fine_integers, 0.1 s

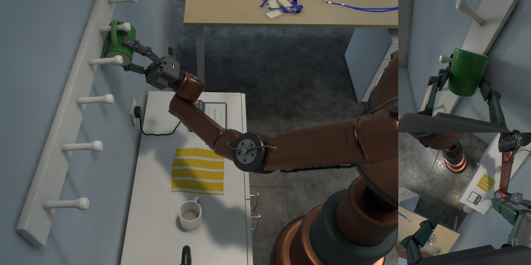R 509 48 1621, 0 0 -100, 0 100 0, 138. L 732 483 1410, 40 59 70, 61 39 -69, 76. Camera 15 833 2076, 44 -39 -81, -68 -73 -2
50857,4830,162133,2,-31411,7,13800,73207,48281,141027,-8166,1220,-8397,7578

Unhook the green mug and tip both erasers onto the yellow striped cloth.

50838,4788,162141,1,-31416,0,13800,73097,48050,141483,-8146,1223,-8399,6018
